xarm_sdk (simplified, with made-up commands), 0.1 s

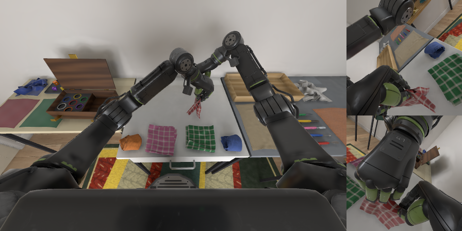R 561 -133 958, -7 0 -100, 0 100 0, 0, tips 15 34 124, 19 49 125, 4 48 125, -13 47 121, -28 49 109. L 476 -132 958, 16 1 -99, 0 100 1, 0, tips 14 -39 125, 22 -53 126, 4 -50 127, -13 -48 122, -28 -49 109. Base. Head 0 55. Camera 96 -2 1363, 57 0 -82, 0 -100 0
right.set_servo_cartesian([560.8, -133.0, 958.2, 179.7, -4.0, -179.9])
right.set_gripper_position(0)
right.move_thumb(15.3, 34.2, 124.1)
right.move_index(19.0, 49.3, 125.2)
right.move_middle(4.4, 48.4, 124.6)
right.move_ring(-12.9, 46.6, 121.2)
right.move_little(-27.7, 48.8, 109.4)
left.set_servo_cartesian([476.4, -131.8, 957.9, 179.7, 9.1, 179.9])
left.set_gripper_position(0)
left.move_thumb(14.2, -38.7, 125.0)
left.move_index(21.9, -53.2, 126.0)
left.move_middle(3.9, -50.2, 126.7)
left.move_ring(-12.9, -47.8, 122.1)
left.move_little(-27.8, -49.1, 109.2)
base.move(0.0, 0.0, 0.0)
head.move(-0.1, 55.0)

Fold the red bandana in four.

right.set_servo_cartesian([561.0, -151.5, 955.7, 179.9, -4.1, -179.9])
right.move_thumb(17.0, 51.0, 118.6)
right.move_index(19.4, 37.2, 120.0)
right.move_middle(4.8, 45.1, 123.2)
right.move_ring(-12.9, 47.4, 121.1)
right.move_little(-27.8, 49.6, 109.3)
left.set_servo_cartesian([476.6, -149.6, 955.8, 180.0, 9.2, 180.0])
left.move_thumb(17.0, -59.2, 117.5)
left.move_index(20.3, -41.9, 121.6)
left.move_middle(4.7, -42.2, 122.8)
left.move_ring(-12.7, -48.0, 121.8)
left.move_little(-27.8, -49.8, 109.2)
base.move(0.0, 0.1, 0.0)
head.move(-0.3, 55.1)
